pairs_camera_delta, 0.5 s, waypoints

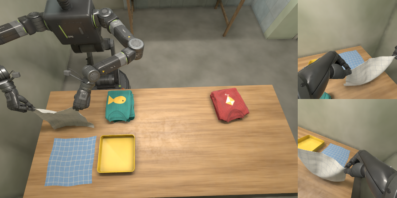R -638 53 877, 38 44 81, 3 87 -49, 0, tips 11 42 125, 17 52 126, 6 45 63, -10 43 56, -22 42 51. L -407 44 877, -56 43 70, -4 -87 50, 0, tips 15 -41 125, 17 -51 126, 7 -45 63, -10 -43 56, -22 -42 51. Base. Camera 1074, -1 -42 -91

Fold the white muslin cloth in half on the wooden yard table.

R: position x=-1 y=-28 z=+51 rotation rx=-4.6 ry=+0.3 rz=-0.1 grip=+1 thumb thumb_x=+7 thumb_y=+25 thumb_z=-11 index index_x=+5 index_y=-25 index_z=-11 middle middle_x=+0 middle_y=-1 middle_z=+0 ring ring_x=+0 ring_y=+0 ring_z=+0 little little_x=+1 little_y=+0 little_z=+1 | L: position x=-2 y=-28 z=+52 rotation rx=-4.6 ry=+0.1 rz=+0.5 thumb thumb_x=+3 thumb_y=-25 thumb_z=-11 index index_x=+5 index_y=+23 index_z=-11 middle middle_x=+0 middle_y=+0 middle_z=+0 ring ring_x=+0 ring_y=+0 ring_z=+0 little little_x=+1 little_y=+1 little_z=+0 | base forward=+0 left=+0 turn_left=+0.0
